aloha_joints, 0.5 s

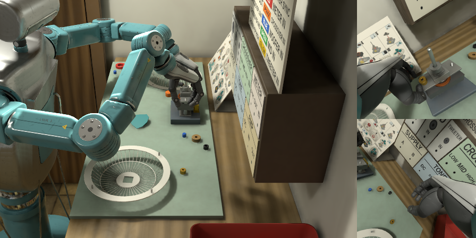R joints 102 24 -58 93 60 -97 45, 601 -92 1047, 0 0 -100, 97 23 0, 24, tips 15 28 124, 24 66 125, 6 66 126. L joints 87 57 -68 99 67 -63 48, 621 267 899, 0 -24 -97, -100 -2 0, 13, tips 18 -27 106, 17 -66 108, 6 -43 74. Torso joints 192. Base. Camera 573 -1144 1671, 1 84 -54, 100 0 1
[1.520, 1.001, -1.194, 1.729, 1.162, -1.097, 0.835, 0.13, 0.018, -0.027, 0.106, 0.017, -0.066, 0.108, 0.006, -0.043, 0.074, 1.781, 0.422, -1.014, 1.627, 1.049, -1.694, 0.787, 0.25, 0.015, 0.028, 0.124, 0.024, 0.066, 0.125, 0.006, 0.066, 0.126, 0.192, 0.000, 0.000, 0.000]

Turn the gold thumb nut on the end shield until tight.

[1.540, 1.003, -1.230, 1.854, 1.107, -1.132, 0.973, 0.12, 0.018, -0.028, 0.106, 0.018, -0.065, 0.108, 0.006, -0.043, 0.074, 1.784, 0.424, -1.011, 1.632, 1.051, -1.699, 0.789, 0.25, 0.015, 0.027, 0.124, 0.024, 0.067, 0.125, 0.006, 0.066, 0.126, 0.191, 0.000, 0.000, 0.000]
